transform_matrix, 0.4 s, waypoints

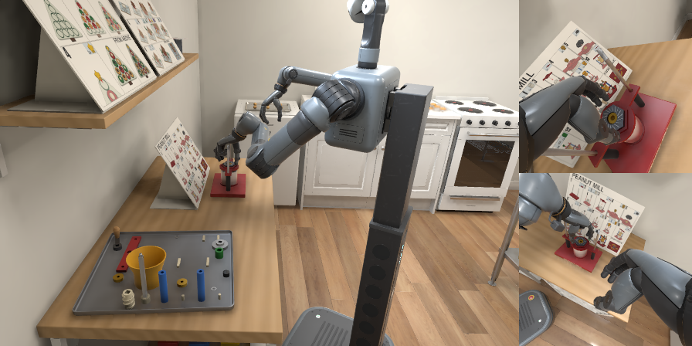R 514 -256 273, -32 13 -94, 83 51 -21, 40, tips 17 18 124, 26 75 125, 6 75 124, -15 75 121. L 600 -10 135, 2 0 -100, -100 -1 -2, 63, tips 17 -7 124, 27 -86 125, 6 -86 125, -13 -41 65. Base. Camera -257 1271 739, 44 -81 -40, -87 -49 3
right matrix: -0.452 0.833 -0.319 0.514 0.850 0.511 0.130 -0.256 0.272 -0.212 -0.939 0.273; gripper: 0.040; thumb: 0.017 0.018 0.124; index: 0.026 0.075 0.125; middle: 0.006 0.075 0.124; ring: -0.015 0.075 0.121
left matrix: 0.009 -1.000 0.024 0.600 -1.000 -0.009 0.000 -0.010 0.000 -0.024 -1.000 0.135; gripper: 0.063; thumb: 0.017 -0.007 0.124; index: 0.027 -0.086 0.125; middle: 0.006 -0.086 0.125; ring: -0.013 -0.041 0.065
base: 0.000 0.000 0.000

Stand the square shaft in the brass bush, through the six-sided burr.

right matrix: -0.452 0.833 -0.319 0.514 0.850 0.511 0.130 -0.255 0.271 -0.212 -0.939 0.273; middle: 0.006 0.074 0.124; ring: -0.015 0.076 0.121
left matrix: 0.009 -1.000 0.023 0.600 -1.000 -0.009 0.001 -0.010 -0.001 -0.023 -1.000 0.145; gripper: 0.062; index: 0.027 -0.088 0.125; middle: 0.006 -0.083 0.124; ring: -0.013 -0.040 0.066
